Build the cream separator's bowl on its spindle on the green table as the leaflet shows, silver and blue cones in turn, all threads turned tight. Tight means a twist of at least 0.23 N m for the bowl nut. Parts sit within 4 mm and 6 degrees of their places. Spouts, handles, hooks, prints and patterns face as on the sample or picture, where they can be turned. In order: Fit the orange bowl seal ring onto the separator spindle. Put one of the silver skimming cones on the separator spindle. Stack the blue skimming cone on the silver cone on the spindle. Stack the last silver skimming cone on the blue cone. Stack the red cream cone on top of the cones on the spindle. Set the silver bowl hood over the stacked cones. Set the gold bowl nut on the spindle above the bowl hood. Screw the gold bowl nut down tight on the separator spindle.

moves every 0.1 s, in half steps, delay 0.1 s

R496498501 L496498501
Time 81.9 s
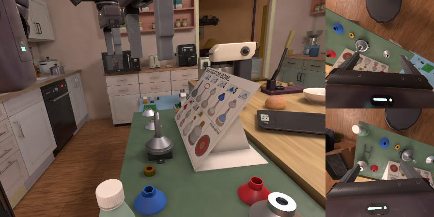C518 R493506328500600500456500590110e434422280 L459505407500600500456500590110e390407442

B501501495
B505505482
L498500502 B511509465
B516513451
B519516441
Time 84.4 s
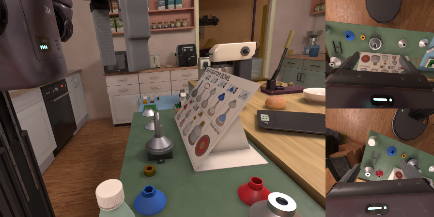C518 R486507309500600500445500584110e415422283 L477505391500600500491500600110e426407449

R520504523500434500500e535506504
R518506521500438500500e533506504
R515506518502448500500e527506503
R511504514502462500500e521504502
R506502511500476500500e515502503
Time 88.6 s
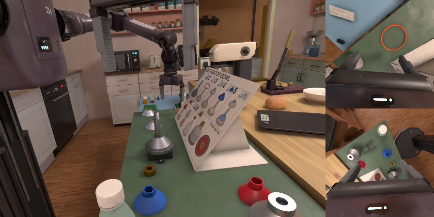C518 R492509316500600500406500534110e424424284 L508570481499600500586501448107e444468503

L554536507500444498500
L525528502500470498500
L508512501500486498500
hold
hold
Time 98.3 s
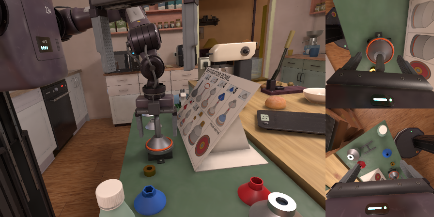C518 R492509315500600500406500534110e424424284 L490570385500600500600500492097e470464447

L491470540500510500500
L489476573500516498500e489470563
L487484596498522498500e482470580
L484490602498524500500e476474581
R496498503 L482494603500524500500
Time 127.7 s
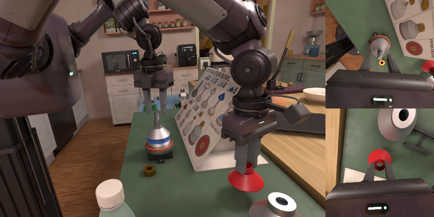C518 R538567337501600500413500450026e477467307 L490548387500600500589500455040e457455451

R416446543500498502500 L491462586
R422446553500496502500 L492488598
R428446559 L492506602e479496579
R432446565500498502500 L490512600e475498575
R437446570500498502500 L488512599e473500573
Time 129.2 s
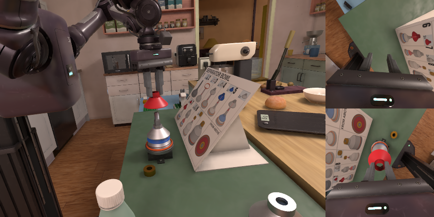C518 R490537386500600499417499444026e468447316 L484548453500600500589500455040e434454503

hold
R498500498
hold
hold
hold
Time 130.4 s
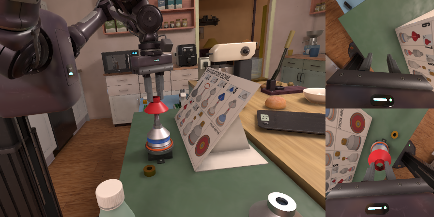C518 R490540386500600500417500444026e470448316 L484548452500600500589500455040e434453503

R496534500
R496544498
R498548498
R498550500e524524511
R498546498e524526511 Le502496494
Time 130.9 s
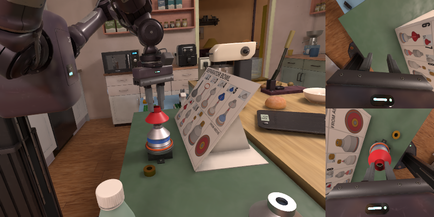C518 R490549385499600500417500444026e473451318 L484548452500600500590500455040e434453503

R498536498
R496524500
R496510500
hold
hold
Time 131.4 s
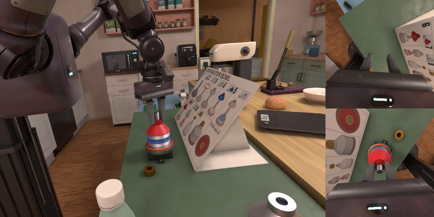C518 R490558385500600500417500444026e477455319 L484548452500600500589500455040e433453502

R498500500500500500530
hold
hold
hold
hold
hold
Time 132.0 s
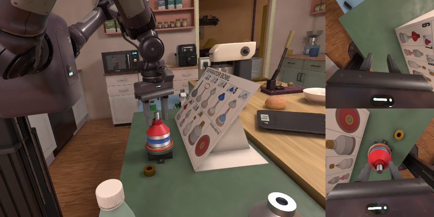C518 R490558385500600500417500444055e477455319 L484548452500600500590500455040e434453502

R498494498
R498476498
R502454496
R515436477
R530434453
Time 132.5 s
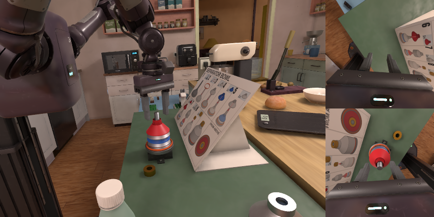C518 R491551384500600500417500444056e475453318 L484548453500600500589500455040e433453502

R545460428e470504449
R555490414e480520449
R561508408
R561514408 L500500500
R559514410
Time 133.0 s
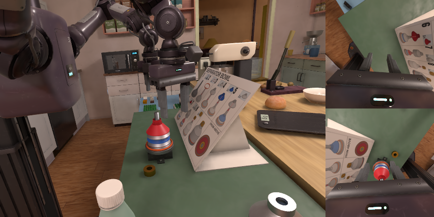C518 R505545363499600501417500444056e466455304 L484548452500600500589500455040e434453502

R559514410e485504483
R559514410e490500490
R559512410
R559514410
R561514410
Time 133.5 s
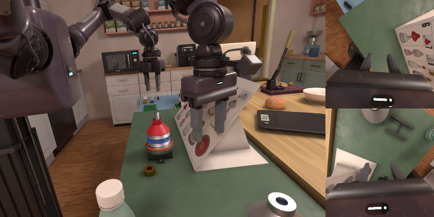C518 R522549338499600501417500444056e463457297 L484548452500600500590500455040e434453502

R561514410
R559514412
R555516418
R547518426
R532520451
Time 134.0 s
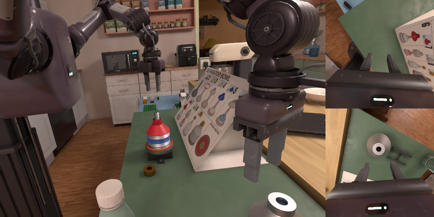C518 R538554314499600500417500444056e467460299 L484548452500600500589500455040e434453502

R515522475
R504514492
hold
hold
hold
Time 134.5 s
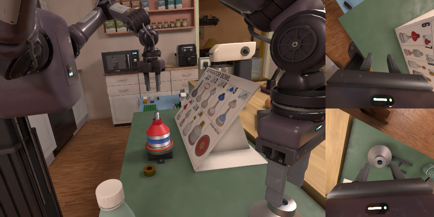C518 R542558308499600500417500444056e470463301 L484548452500600500589500455040e433453502

hold
R496496504
hold
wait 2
R496508502
R496520502
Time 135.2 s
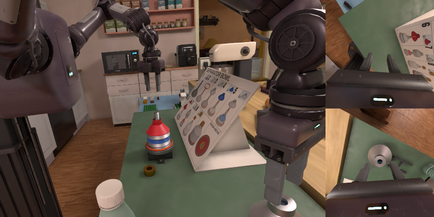C518 R542558309500600500417500444056e470463301 L484548452500600500590500455040e433453502

R496526502
R496524500
R496518500500500498500
R496514502
hold
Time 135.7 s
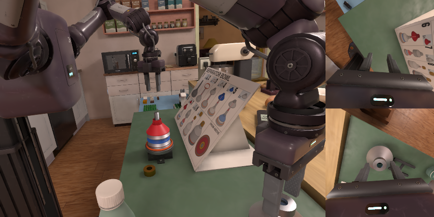C518 R542564309500600500417500444056e471465300 L484548452500600500590500455040e433453502

hold
hold
hold
R498498500500500500477
hold
hold
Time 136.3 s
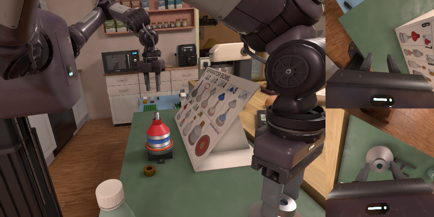C518 R542566309500600500417500444056e471466300 L484548452500600500590500455040e433453502

hold
hold
hold
R496494502
R494476504
R490454512500500500493
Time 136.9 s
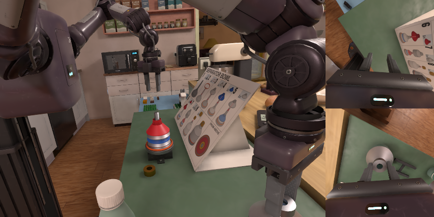C518 R541566309500600500417500444038e471466300 L484548452500600500589500455040e433453502

R475440533
R460432556
R451434570e476476493
R449440576
R447444576
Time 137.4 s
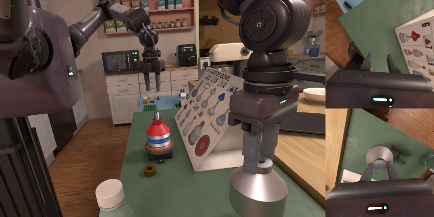C518 R534551319500600500417500444038e464459298 L484548452500600500589500455040e433453502

R447444576e481462517
R447444576e481458521
R447444578
R445444578500500500500
R445446578
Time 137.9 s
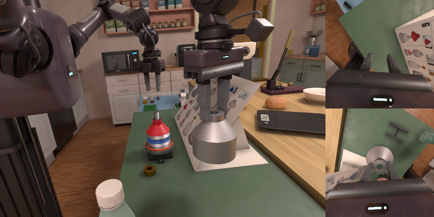C518 R520536340500600500417500444038e458450300 L484548452500600500590500455040e434453502

R445448578
R445452580
R443460584
R441468586
R441480588
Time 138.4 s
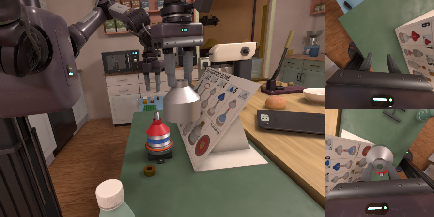C518 R506523362500600500417500444038e455443306 L484548452500600500589500455040e434453502

R441492586e521492537
R445508580e533502535
R453522570e535504535
R472530543
R487530517
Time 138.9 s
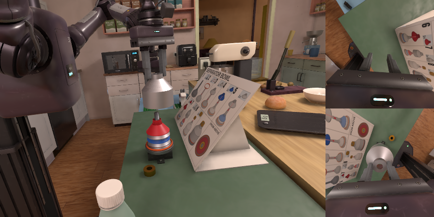C518 R491523384501600499417500444038e460440315 L484548453500600500589500455040e434453502

R496518502
hold
hold
hold
hold
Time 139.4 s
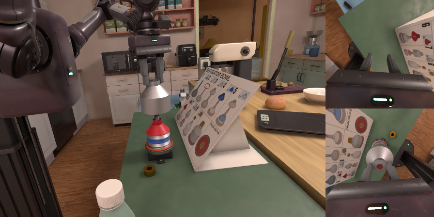C518 R490527386500600500417500444038e462442316 L484548452500600500589500455040e434453502

hold
R498500498
hold
hold
R498498498
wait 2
R498514500
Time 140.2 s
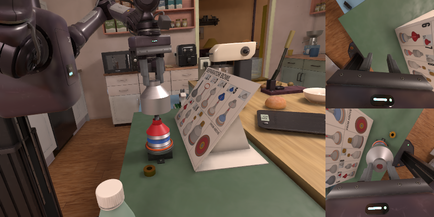C518 R490527385500600500417500444038e462442316 L484548452500600500590500455040e434453502

R498530500
R498540500e530524503
R498546500e538536501
R498548498e532532503
R496546498e524522507
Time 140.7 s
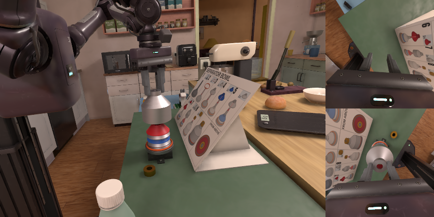C518 R490536386500600500417500444038e468447316 L484548453500600500590500455040e434453502

R496546500
R496546500
R498542500
R498536500
R498526500
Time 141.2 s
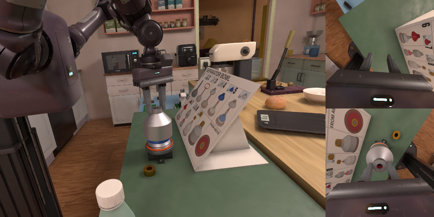C518 R490549385500600500417500444038e473452318 L484548452500600500589500455040e434453502

R498518500
R496514500
R496512498
R498508498
hold
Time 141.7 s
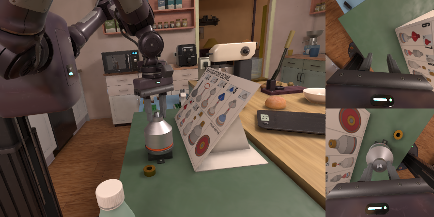C518 R490555385500600500417500444038e476454319 L484548452500600500590500455040e434453502

hold
R498500500500500500514
hold
hold
hold
hold
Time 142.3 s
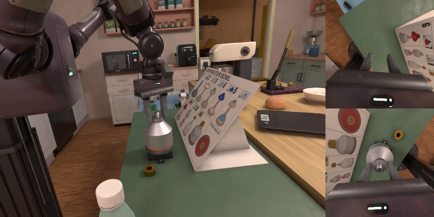C518 R490556385500600500417500444050e476454319 L484548452500600500590500455040e434453502

hold
R498496500500498500500
R498478500500484500500e496496496
R498456498500468500500e491498486
R493442486500444500500e483496473
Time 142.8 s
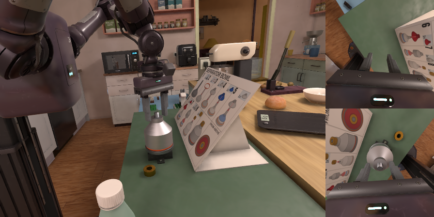C518 R490553385500600500422500437052e475453319 L484548453500600500589500455040e434453502

R491442470500424500500e469486465
R486464452500414500500e462490455
R480490437500410500500e464504445
R479514429500408500500e464512443
R479532429500408500500e466516449
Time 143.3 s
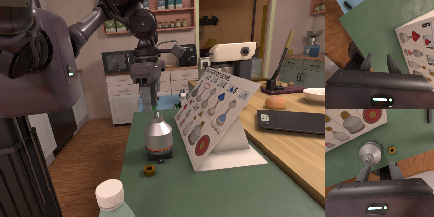C518 R487544374500600500486500401052e467452306 L484548453500600500589500455040e434453502

R482548441498408500500e481524461
R486558456500408500500
R491570472500408500500
R493580484500410498500
R494584492498414498500
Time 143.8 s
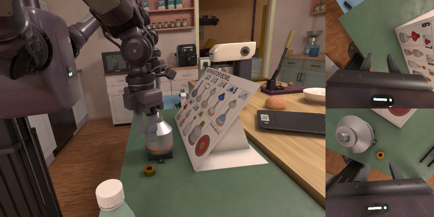C518 R484560361500600500567500425052e462459296 L484548452500600500590500455040e434453502

R496578498500422500500e543522526
R498558500500442500500e535520521
R498538500500462500500
R498518500500482500500
hold
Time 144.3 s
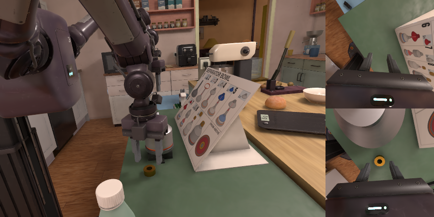C518 R483577360499600499596500472052e471463302 L484548452500600500589500455040e434453502

R498498502502500498500
hold
R498498500500500500500
hold
R498498500500496500500
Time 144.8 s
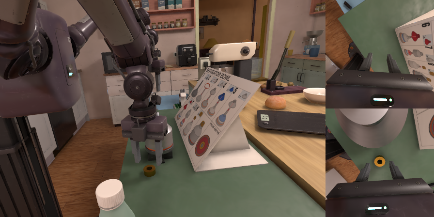C518 R483577360500600500596500473052e471463302 L484548452500600500590500455040e434453502

R498498500500480500500
R498500500500462500500
R498500500500450500500
R498500500500442500500
R498502500500440500500
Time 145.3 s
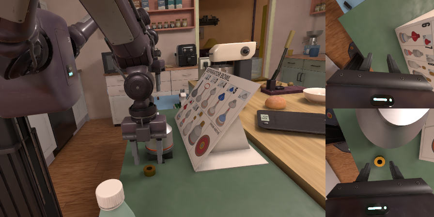C518 R483577360500600500600500503052e471462303 L484548452500600500590500455040e434453502

R498506498500444500500e506500508
R498520498500456500500
R498534500500470500500
R498532500500484500500
R498524500
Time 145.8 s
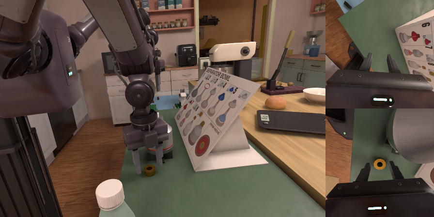C518 R483583360500600500590500543052e474462305 L484548452500600500589500455040e434453502

hold
R496502500
hold
hold
R500498500500500500476
hold
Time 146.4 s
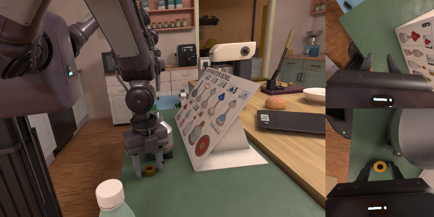C518 R483585360500600500590500544052e476464307 L484548452500600500589500455040e434453502

hold
hold
hold
hold
hold
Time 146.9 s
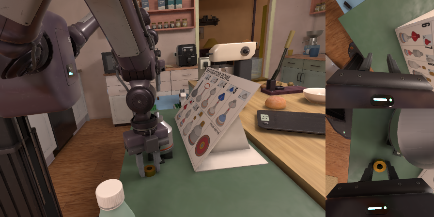C518 R483585360500600500590500544033e476464307 L484548452500600500590500455040e434453502

hold
R498496500500500498493
R498478500500494498504
R498454502500488500500
R498426504500480500500
R498406506500472500500e451458480
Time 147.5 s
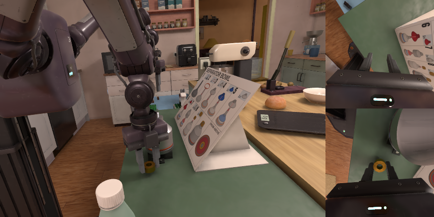C518 R483580360500600500588500548033e473461305 L484548452500600500589500455040e434453502

R500398512500466500500e449458486
R503400520500464500500e456458498
R505408528498464500500e476472505
R509418538498464502500e494482512
R512436550500464502500e509482530
